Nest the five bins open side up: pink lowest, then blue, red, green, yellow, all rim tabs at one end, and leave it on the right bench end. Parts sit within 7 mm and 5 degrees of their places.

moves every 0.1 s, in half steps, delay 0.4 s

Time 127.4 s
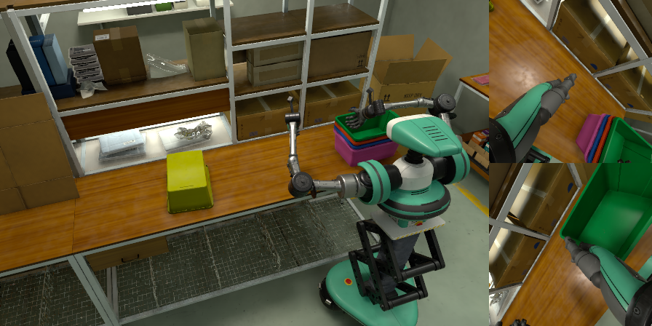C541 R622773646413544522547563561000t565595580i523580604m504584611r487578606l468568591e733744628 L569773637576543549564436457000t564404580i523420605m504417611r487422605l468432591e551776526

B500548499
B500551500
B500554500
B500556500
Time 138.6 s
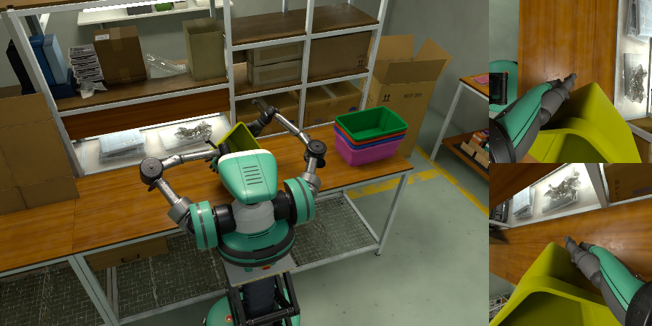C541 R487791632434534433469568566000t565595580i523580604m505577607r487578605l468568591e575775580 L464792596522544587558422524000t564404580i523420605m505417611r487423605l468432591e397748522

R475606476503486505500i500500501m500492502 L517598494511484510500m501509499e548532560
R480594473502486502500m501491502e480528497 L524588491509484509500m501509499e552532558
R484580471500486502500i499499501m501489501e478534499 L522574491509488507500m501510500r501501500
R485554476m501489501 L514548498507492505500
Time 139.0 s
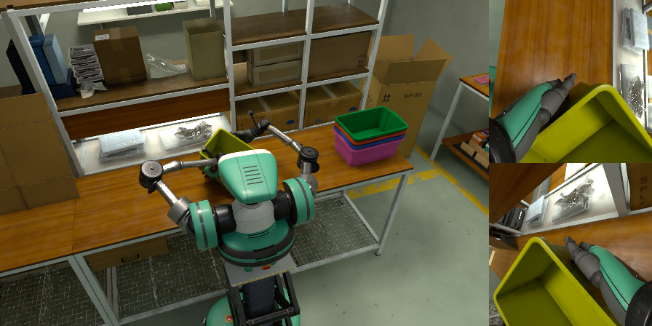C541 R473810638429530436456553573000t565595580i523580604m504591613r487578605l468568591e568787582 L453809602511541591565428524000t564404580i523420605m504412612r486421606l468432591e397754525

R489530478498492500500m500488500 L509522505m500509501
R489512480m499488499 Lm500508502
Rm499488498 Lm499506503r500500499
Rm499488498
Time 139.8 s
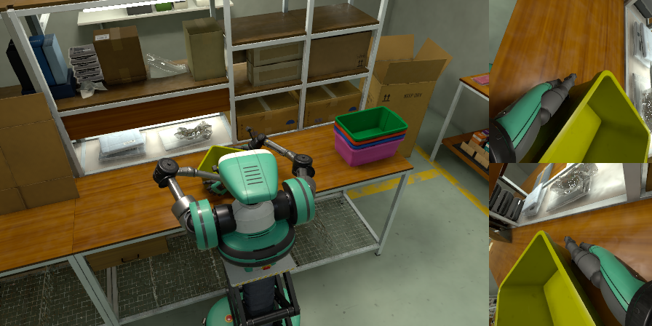C541 R470832636433531432450549572000t565595580i523580605m505586611r487578605l468568591e563797581 L456831597496538593568433530000t564404580i523420605m505418609r487422606l468432591e408762538

R492500485m500492502 L500496512503500496500m500501505
R497496491498498498500 L499494504497498491500m500500505
R504492501501504494500m500492503 L499490494492496485500m500500505
R514486514503510490500m500494502 L497486481485496480500
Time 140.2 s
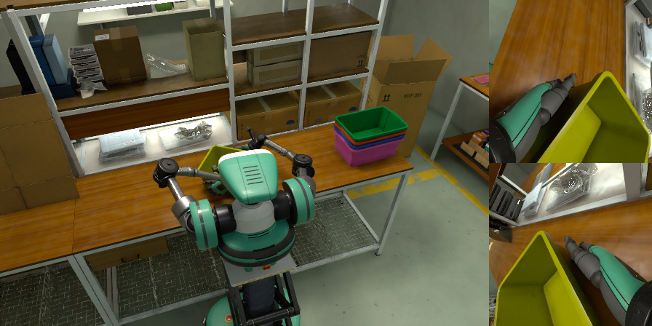C541 R471832636434531432450549571000t565595580i523580605m505583609r487578605l468568591e563797581 L456831597496538592568433531000t564404580i523420605m505419609r487422606l468432591e408762538

R524480526506516487500m500498501 L493480469479494475500
R536466530504518484500m500504500 L487468464476500472500m500499498
R543452523499520482500m500507499 L485456467478508472500m500498497
R551430514493522481500m500507499 L479436477483518475500m500498497
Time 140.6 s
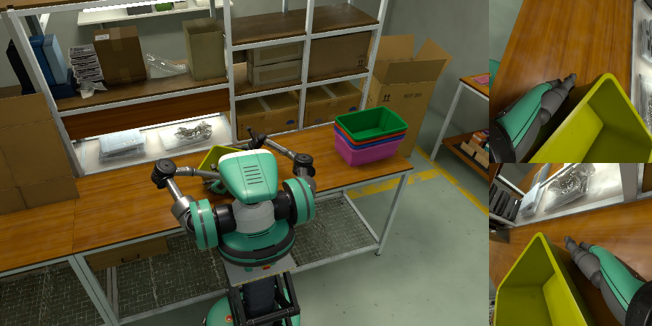C541 R471831637433533434453550573000t565595580i524580605m504578612r487578605l468568591e563796582 L456830596496542591562430535000t564404580i523420605m505417614r487422606l468432591e406762536

R556418504487522480500 L476422484487526476500
R561410497483522479500 L473416490487530478500
R564414491483524481500 L470420496489532480500e456498427
R565428485484528485500 L471432504492536487500e468498441
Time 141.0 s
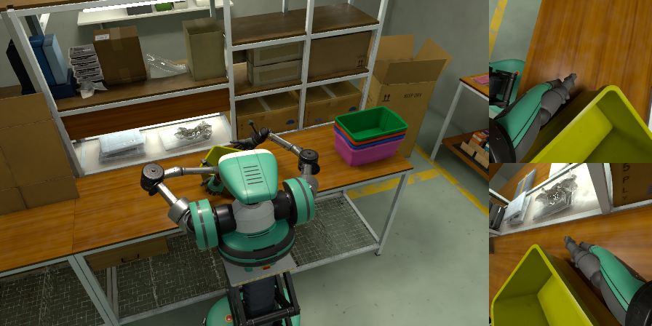C541 R479824643429542443469554579000t565595580i524580605m504581612r487578605l468568591e569789581 L454823589507555583550426545000t564404580i523420605m505417612r487422606l468432591e395761527

R564442479484532487500 L472446510497538491500
R561458473486534488500 L475462517502538498500
R557468468489534490500 L475472521508538503500
R554476462491534493500 L476478523510538503500
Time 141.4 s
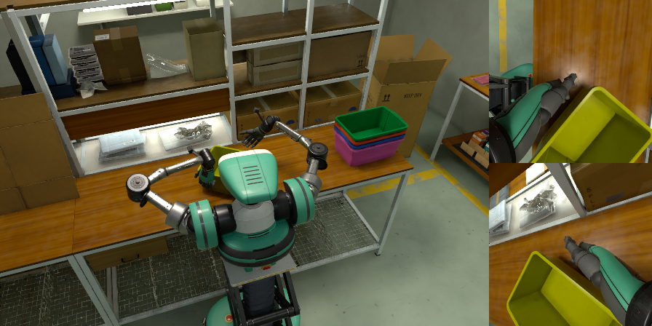C541 R491807643426546452491565576000t565595580i524580605m504584611r487578605l468568591e579777579 L449807587532559574548422541000t564404580i523420605m505416611r487422606l468432591e384760511

R551478459491536493500e557484456 L478480525510538503500
R549482457489536492500e551486457 L481484530512538504500
R545484456489534492500e543492458 L481486532512538504500
R541490456487534492500e538500463 L479492535510536501500
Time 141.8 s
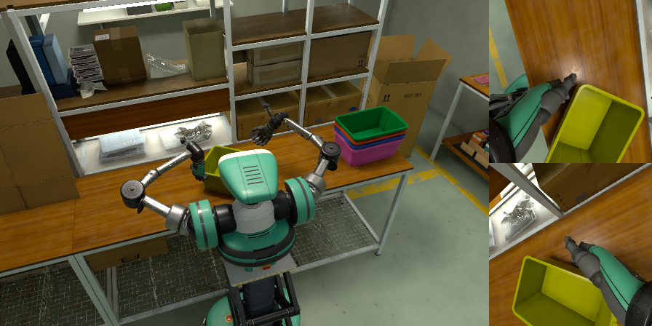C541 R502800638420548465512571570000t565595580i524580605m504584611r487578605l468568591e591771572 L445800590550557565555421527000t564404580i523420605m505416611r487422606l468432591e381761504

R537494457487536492500e531500466 L476496537508536501500
R533498456485536494500 L478500541508536501500
R529504456485534494500 L477506543508536501500
R523510455483534493500 L477508545508534499500
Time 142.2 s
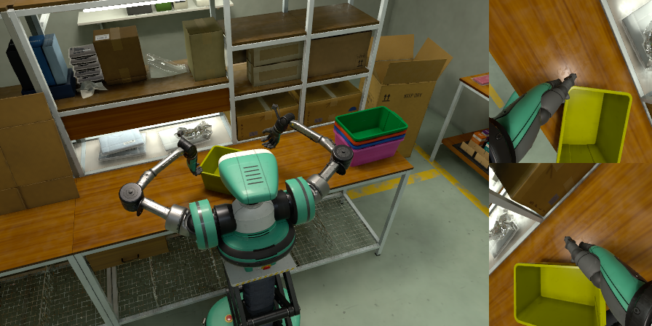C541 R513795629415551485535574558000t565595580i524580605m504584611r487578605l468568591e602769562 L441796596566554552562422502000t564404580i523420605m505416611r487422606l468432591e379764502

R519512454483534493500 L477512547508534499500
R517516452483534493500 L480516550506534501500
R514522449483534493500 L486522553506534501500
R508532447487534494500 L492532555506534501500
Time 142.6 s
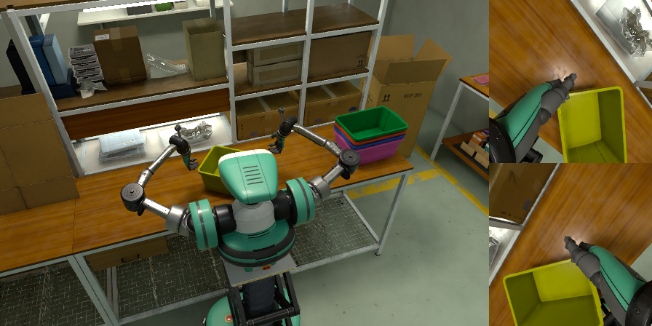C541 R519795622416554500549577542000t565595580i524580605m504584611r487578605l468568591e609769556 L437796603576552539561422485000t564404580i523420605m505416611r487422606l468432591e380767505

R500546443491534493500 L498544556506532501500
R492562446498534490500 L506560552504530503500e534522554
R487572452502532486500 L512570544503526505500e535520550
R484566461504526486500 L515566535503520507500
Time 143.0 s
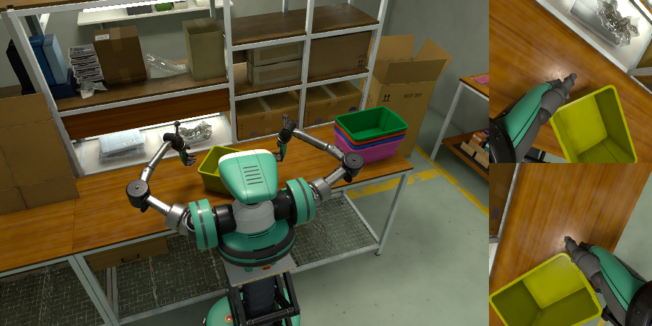C541 R523799613420558515560578519000t565595580i524580605m504584611r487578605l468568591e612771552 L433799612583551522555424467000t564404580i523420605m505416611r487422606l468432591e383770513

R486552472503518490500 L513554524501514504500
R492528485501510494500 L508530513
hold
hold
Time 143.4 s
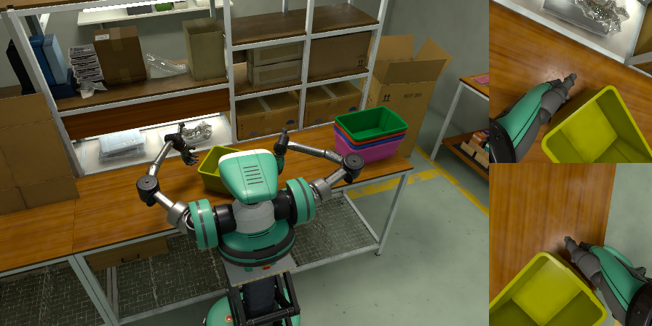C541 R522813602432565534569572501000t565595580i524580605m504584611r487578605l468568591e613772551 L434812623585552503547426452000t564404580i523420605m505416611r487422606l468432591e389774524

hold
R500500500 L500500498
hold
R500502502
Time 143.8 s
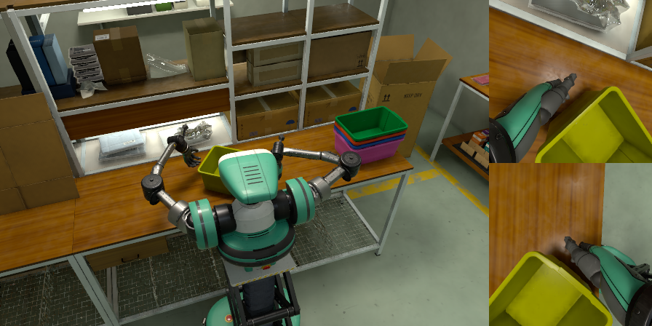C541 R521818600436567539571570497000t565595580i524580605m504584611r487578605l468568591e610772554 L436817626584554499546427450000t564404580i523420605m505416611r487422606l468432591e393777528

hold
hold
R496500499 L502500498
R486500500 L515500494502502500500
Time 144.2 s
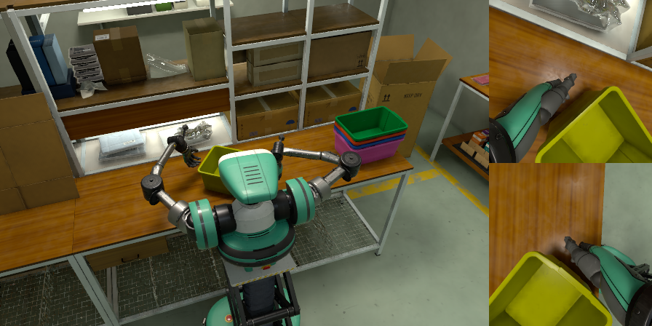C541 R521818600436567539571570497000t565595580i524580605m504584611r487578605l468568591e610772554 L436818626584554500547427450000t564404580i523420605m505416611r487422606l468432591e393777528

R474500500500502500500 L530500490
R466500499500504500500e472480528 L541498486500504500500
R464498499500504500500e467476530 L543496484
R467492501 L541492484500504500500
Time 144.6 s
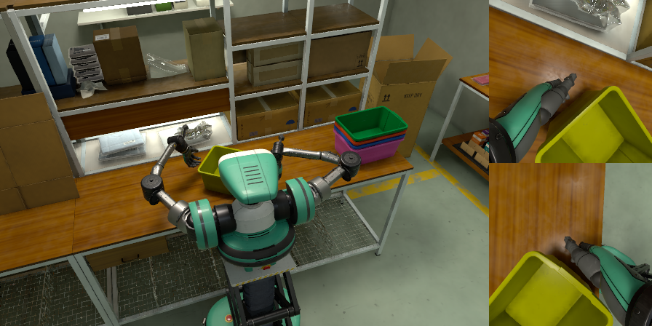C541 R520818600436567539571570497000t565595580i524580605m504584611r487578605l468568591e610772555 L436818625584554500547427450000t564404580i523420605m505416611r487422606l468432591e393777528

R473484502500502500500 L534484487
R484472500i499500500 L522470491500502500500
R490462499 L513462496
R494470501i499498500m501498500 L511470496m500504500
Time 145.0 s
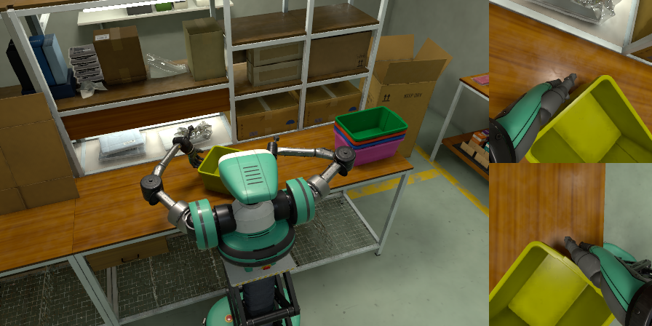C541 R513818600437567540571570495000t565595580i524580605m504584611r487578605l468568591e605769560 L444817623584554498545427449000t564404580i523420605m505416611r487422606l468432591e392777528

Rr500499501l501499500
Rm501497500 Li500502500m501505500r500502501
Ri500497499
Rm500496500r500498501 Lm501506500
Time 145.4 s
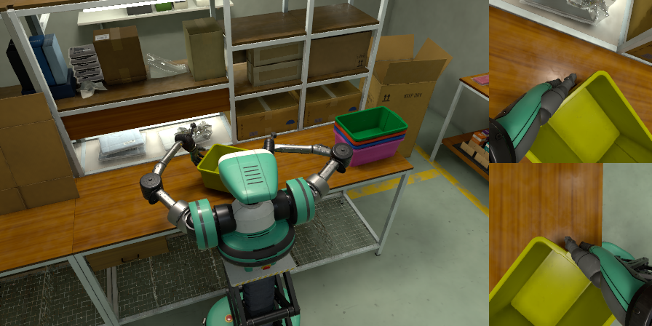C541 R511813600438567541572569494000t565595580i523582605m504586611r487579605l468569591e602766562 L446812622584555498546428448000t564404580i523418605m504413611r487420605l468432591e392775527

Ri500497499 Li500502500
Ri500497500l500499499 Li500502500m500506499
R497484506501498504500i500494496m500493496r500493495l500495495 L513484496500498498500i500506496m500508495r500507496l501505496
R502460514501492504500t499501500 L516458490500494498500r500507495
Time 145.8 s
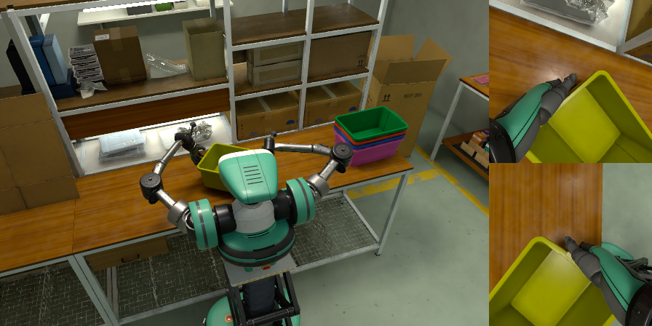C541 R511812600438567541572569495000t565595580i523582605m505586611r487580606l469569591e602765562 L446811622584555498546428448000t564404580i523419605m505413611r487421605l468432591e392774527

R509430524501486504500t497502500i500494497m500493496 L518428485500488498500i500506496
R514406528501480504500t495503499i500496498m500495498r500495498l501497498 L519406479498482498500i500504498m500505498r500504498l500503498
R515392533501476504500i500496498m500495498r500496498e506478487 L522392477498478498500t499500500i500504498m500505498r500504498l500503498
R515386535501476504500 L524388477500478498500
R513386536501476504500t498500500 L524386477500478498500
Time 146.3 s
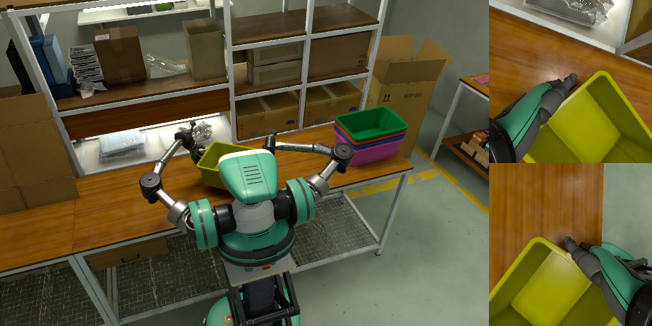C541 R512809601437567539572570496000t564595580i523578601m505582607r487576602l469565587e603765561 L446808621584555500547428449000t564404580i523423601m505418607r487425602l469436588e392773527

R513388536501476506500t499500500m500498500 L524388477500480498500t498499499m500502500e514442490
R514390539503474507500t501499500 L530388478500478498500
R522392542503472505500t502499500 L539392480500476500500r500501500
R537406550506470503500t503499501m500498500e481474505 L557404482500472500500
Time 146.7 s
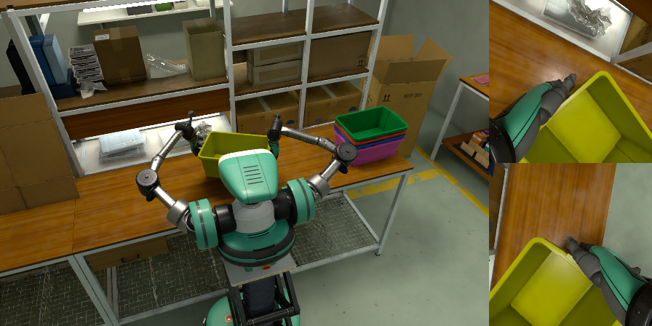C541 R516789607431566529570571506000t560598579i523575599m505579604r487573599l470562585e604762558 L449788618583555512554428457000t563404580i523426598m505421604r487429599l469439586e391764523

R553426563508468503500e488482502 L579422487500470500500t501501500
R571452569510468503500 L598450494500470498500
R580476573510468503500t501499500 L611472500500470498500
R575494566510472503500 L607490504500472500500t501500500
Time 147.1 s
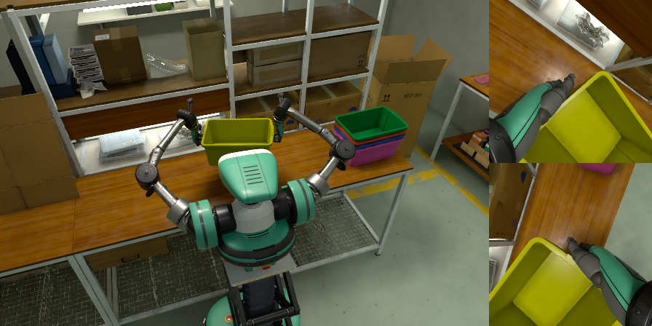C541 R520767615425564517566573519000t560598579i523574598m505579604r487572599l470562585e601757560 L452767614580555525560428467000t561403579i523427598m505422604r487429598l469439586e394752521

R560498556508476503500 L592496506502478500500
R537498534506484503500 L564498503502486498500
R512498514t501500500 L532498501
L512498500500498498500t501500500
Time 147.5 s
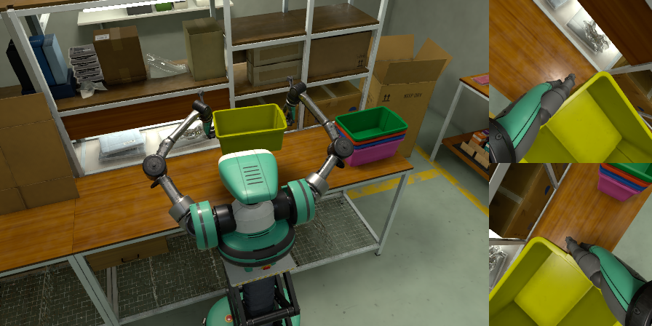C541 R534756628422562503559572536000t562597580i523575598m505579604r487571599l470562585e599755561 L468756613573555542566427480000t562404579i523427598m505422604r487429598l469439586e404743524

L506498499
hold
B500499500
B500496500
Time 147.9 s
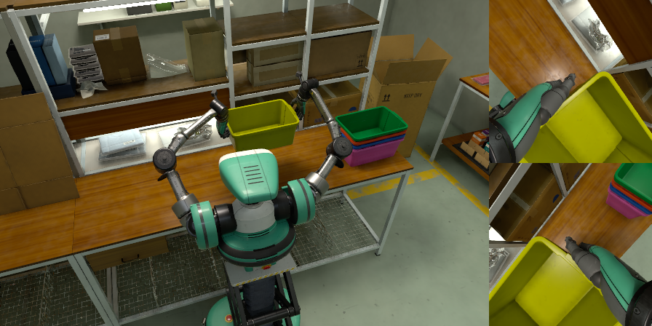C541 R545756636421561495553572544000t563596580i523575598m505579604r487571599l470562585e598756562 L480755614567555550568428488000t563403579i523427598m505422604r487428598l469439586e412739528

B500490500
B500485500
B500480500
B500475500
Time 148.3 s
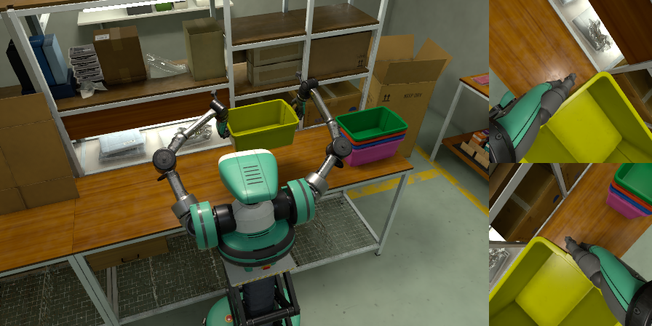C541 R544756636421561496553572545000t564596580i523575598m505579604r487571599l470562585e598756562 L480755614567555550568428488000t564404579i523427598m505422604r487428598l469439586e412739528

B500469500
B500465500
B500460500
B500456501
